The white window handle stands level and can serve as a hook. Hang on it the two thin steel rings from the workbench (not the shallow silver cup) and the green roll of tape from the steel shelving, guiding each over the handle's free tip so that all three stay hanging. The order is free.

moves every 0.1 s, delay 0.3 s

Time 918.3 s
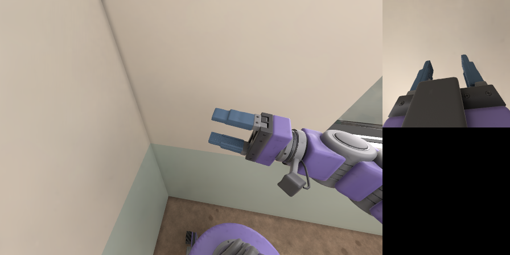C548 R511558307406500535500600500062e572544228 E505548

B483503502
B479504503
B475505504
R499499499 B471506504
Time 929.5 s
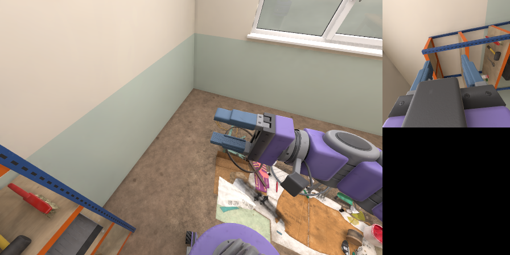C548 R513557307406500535500600500062e574544228 E505548

B471440461
B471438460
B469436459
B468435458
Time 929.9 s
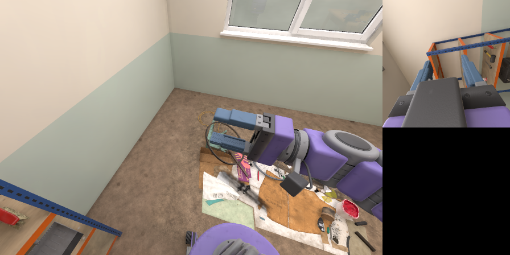C548 R512557307406500535500600500062e574544229 E505548

B468435457
B467433456
B468433456
B468433456
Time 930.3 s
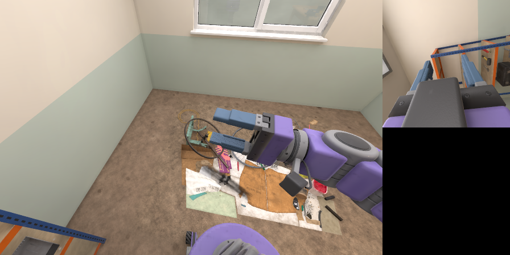C548 R512558307406500535500600500062e573544228 E505548

B467432456
B467433456
B467433456
B467434457
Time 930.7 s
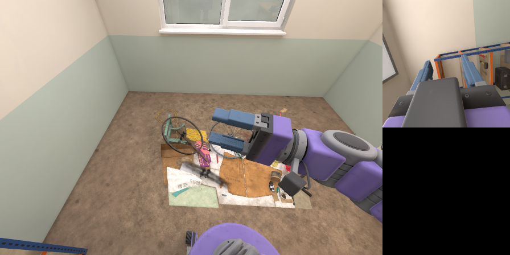C548 R512558307406500534500600500062e573544228 E505548

B468435458
B469436458
B471438459
B471440461
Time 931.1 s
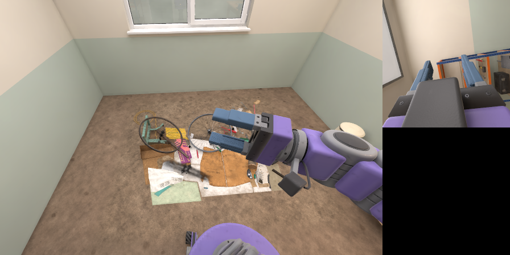C548 R512558307406500534500600500062e569544231 E505548

B472442462
B474445464
B475447466
B476450468
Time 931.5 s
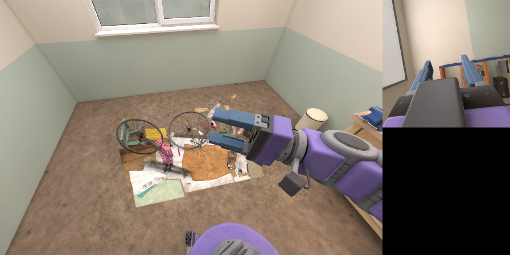C548 R511558307406500535500600500062e569544231 E505548

B477453469
B479456471
B481460474
B483463476
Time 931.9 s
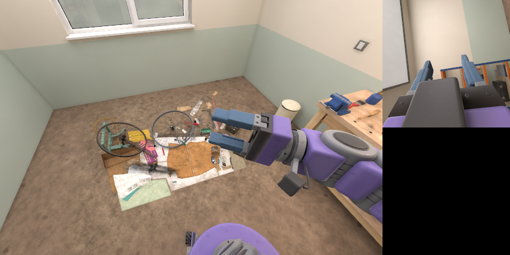C548 R511558307406500535500600500062e572544229 E505548

B485467478
B486470481
B488475484
B491479486
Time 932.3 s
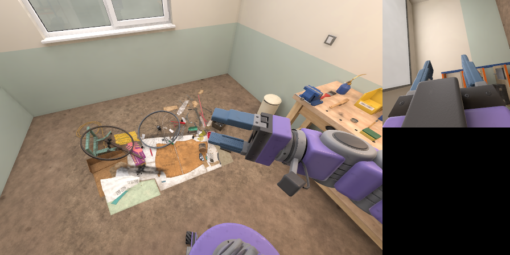C548 R511558307406500535500600500062e571544229 E505548

B493484489
B494488492
B496492495
hold
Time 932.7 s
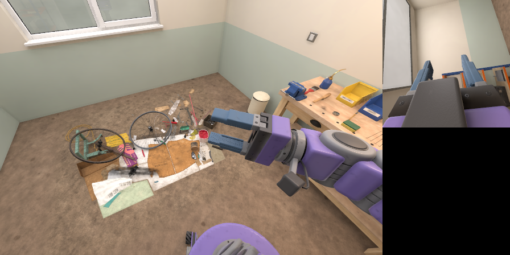C548 R511558307406500535500600500062e571544229 E505548

hold
hold
hold
hold
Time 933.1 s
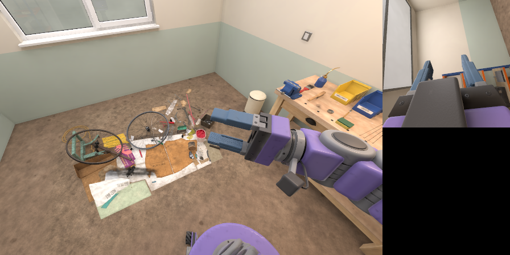C548 R511558307406500535500600500062e571544229 E505548

hold
hold
B502497498
B504494496
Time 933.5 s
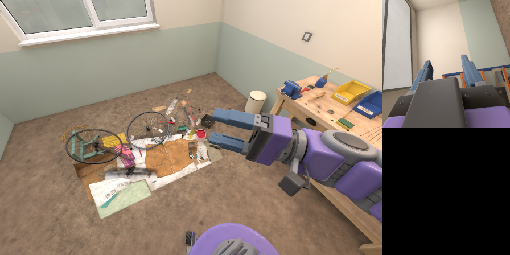C548 R512558307406500535500600500062e572544229 E505548

B507490494
B509486491
B512482489
B514478487
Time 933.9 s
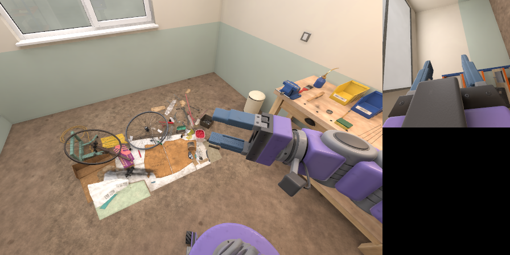C548 R512557307406500535500600500062e574544229 E505548

B516475485
B518471482
B521468480
B523465478
